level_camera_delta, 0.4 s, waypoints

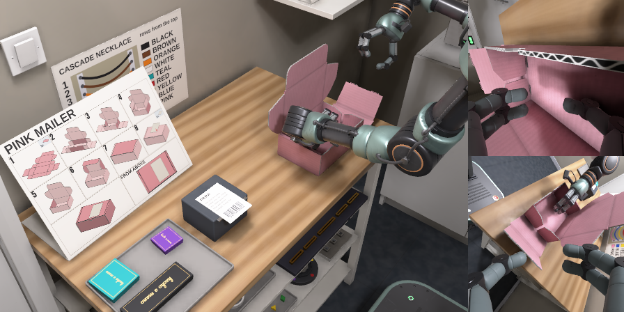R 391 749 1286, -51 70 -50, -79 -61 -5, 46, tips 0 -34 135, 12 29 131, -12 28 131. L 242 888 1114, 40 68 62, -52 72 -46, 43, tips 0 30 129, 12 -30 130, -12 -30 131. Base. Camera 927, -1 65 76, 100 1 0

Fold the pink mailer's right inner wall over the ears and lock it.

R505506514519477513494t500504494i500499500m500499499 L500506499502501498508t500508502i500500500m500499499 B500500500
